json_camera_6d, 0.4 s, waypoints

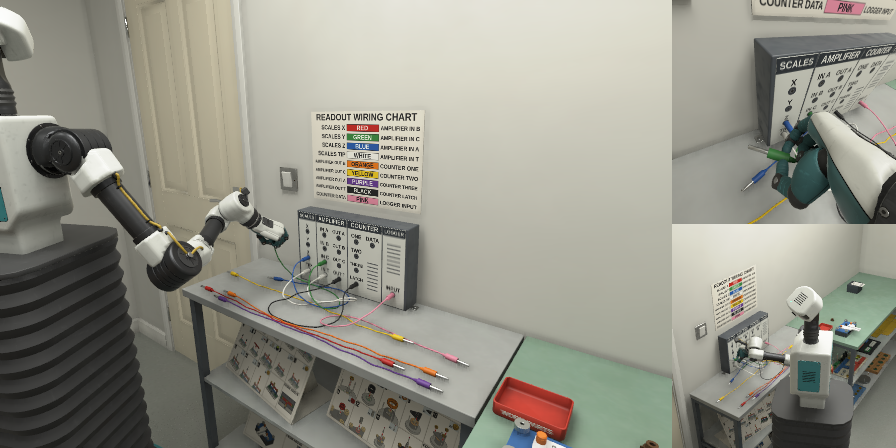R -210 72 1377, -4 72 69, 100 -3 9, 2, tips 18 34 106, 19 57 108, 6 45 63, -10 43 56, -22 42 51. Base. Camera 595, -2 -96 -28
{"arm": {"position": [-0.210, 0.072, 1.377], "rotation": [-0.087, -0.695, 0.714, 0.995, -0.031, 0.091], "gripper": 0.002, "thumb": [0.018, 0.034, 0.106], "index": [0.019, 0.057, 0.108], "middle": [0.006, 0.045, 0.063], "ring": [-0.010, 0.043, 0.056], "little": [-0.022, 0.042, 0.051]}, "base": [0.000, 0.000, 0.000]}

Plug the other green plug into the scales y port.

{"arm": {"position": [-0.166, 0.077, 1.349], "rotation": [0.325, -0.680, 0.658, 0.928, 0.094, -0.361], "gripper": 0.000, "thumb": [0.019, 0.043, 0.101], "index": [0.020, 0.049, 0.103], "middle": [0.007, 0.045, 0.063], "ring": [-0.010, 0.043, 0.056], "little": [-0.021, 0.041, 0.052]}, "base": [0.000, 0.000, 0.000]}
